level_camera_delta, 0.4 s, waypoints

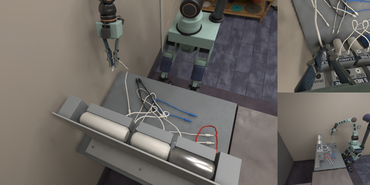R -203 599 495, -11 89 -44, 97 0 -23, 13. Base. Camera 948, -12 87 47, 99 14 0

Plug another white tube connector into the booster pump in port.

R479414513500511500488 B500500500
